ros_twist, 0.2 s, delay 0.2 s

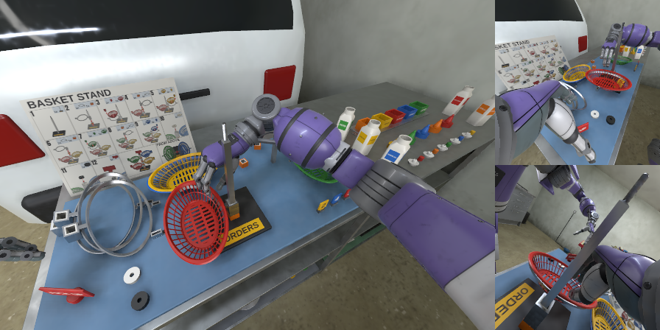R 486 9 918, -17 37 -91, -38 83 40, 21, tips 15 29 124, 24 65 125, 6 65 125, -10 40 66. L 315 331 948, -17 -47 -87, -94 35 0, 96, tips 15 12 123, 21 -106 124, 4 -106 125, -13 -107 122. Base. Head -11 44. Camera 180 -16 1273, 71 -14 -69, -19 -98 0

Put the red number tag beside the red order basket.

right_twist: {linear: {x: -0.002, y: 0.005, z: -0.032}, angular: {x: 0.00, y: 0.00, z: 0.00}}
right_gripper: {position: 0.021}
right_thumb: {thumb_x: 0.000, thumb_y: 0.000, thumb_z: 0.000}
right_index: {index_x: 0.000, index_y: 0.000, index_z: 0.000}
right_middle: {middle_x: 0.000, middle_y: 0.000, middle_z: 0.000}
right_ring: {ring_x: 0.000, ring_y: 0.000, ring_z: 0.000}
left_twist: {linear: {x: 0.000, y: 0.000, z: 0.000}, angular: {x: 0.00, y: 0.00, z: 0.00}}
left_gripper: {position: 0.096}
left_thumb: {thumb_x: 0.000, thumb_y: 0.000, thumb_z: 0.000}
left_index: {index_x: 0.000, index_y: 0.000, index_z: 0.000}
left_middle: {middle_x: 0.000, middle_y: 0.000, middle_z: 0.000}
left_ring: {ring_x: 0.000, ring_y: 0.000, ring_z: 0.000}
cmd_vel: {linear: {x: 0.000, y: 0.000}, angular: {z: 0.00}}
head: {pan: 0.00, tilt: 0.00}
